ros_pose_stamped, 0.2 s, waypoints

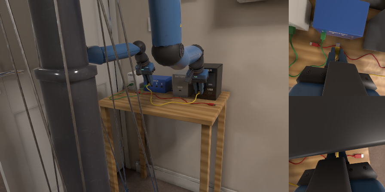R 510 -198 53, 40 1 -92, 1 -100 0, 15. L 492 86 80, 42 0 -91, 1 -100 1, 15. Base. Camera -493 -495 369, 80 51 -31, 52 -85 -6
right_pose: {position: {x: 0.5104, y: -0.1977, z: 0.0531}, orientation: {x: -0.979, y: -0.005, z: -0.203, w: 0.002}}
right_gripper: {position: 0.0146}
left_pose: {position: {x: 0.4922, y: 0.0862, z: 0.0800}, orientation: {x: 0.977, y: 0.006, z: 0.213, w: 0.002}}
left_gripper: {position: 0.0146}
base: {forward: 0.0000, left: 0.0000, turn_left: 0.000}

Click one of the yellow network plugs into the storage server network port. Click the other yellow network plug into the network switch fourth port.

right_pose: {position: {x: 0.5072, y: -0.1982, z: 0.0526}, orientation: {x: -0.979, y: -0.006, z: -0.206, w: -0.003}}
right_gripper: {position: 0.0000}
left_pose: {position: {x: 0.4944, y: 0.0860, z: 0.0787}, orientation: {x: 0.977, y: 0.008, z: 0.211, w: 0.001}}
left_gripper: {position: 0.0000}
base: {forward: 0.0010, left: 0.0000, turn_left: 0.001}
